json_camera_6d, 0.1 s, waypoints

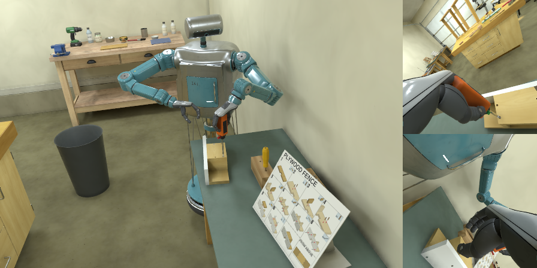R -44 -85 2005, 45 89 -1, 87 -44 -23, 40, tips 15 20 125, 21 74 125, 4 75 125. L 100 -31 1718, 2 87 49, 88 -25 40, 35, tips 25 -21 124, 20 -72 125, 4 -69 124. Base. Camera 1055, -8 -88 -47
{"right": {"position": [-0.044, -0.085, 2.005], "rotation": [0.203, -0.097, 0.974, 0.867, -0.443, -0.225], "gripper": 0.040, "thumb": [0.015, 0.020, 0.125], "index": [0.021, 0.074, 0.125], "middle": [0.004, 0.075, 0.125]}, "left": {"position": [0.100, -0.031, 1.718], "rotation": [-0.475, -0.421, 0.773, 0.880, -0.250, 0.404], "gripper": 0.035, "thumb": [0.025, -0.021, 0.124], "index": [0.020, -0.072, 0.125], "middle": [0.004, -0.069, 0.124]}, "base": [0.000, 0.000, 0.000]}

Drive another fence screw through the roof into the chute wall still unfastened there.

{"right": {"position": [-0.044, -0.084, 2.004], "rotation": [0.191, -0.100, 0.976, 0.866, -0.451, -0.216], "gripper": 0.039, "thumb": [0.015, 0.020, 0.124], "index": [0.021, 0.075, 0.125], "middle": [0.004, 0.074, 0.125]}, "left": {"position": [0.102, -0.021, 1.723], "rotation": [-0.470, -0.421, 0.775, 0.882, -0.257, 0.395], "gripper": 0.020, "thumb": [0.024, -0.068, 0.102], "index": [0.020, -0.039, 0.112], "middle": [0.005, -0.056, 0.119]}, "base": [0.000, 0.000, 0.001]}
